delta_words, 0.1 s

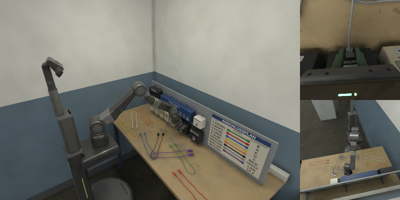R 248 991 1328, 32 92 21, -55 0 84, 29. Base. Camera 1053, -1 45 89, 100 3 0

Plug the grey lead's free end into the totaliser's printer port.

R left 5 up 13 near 4 tipaway 0 B500500500
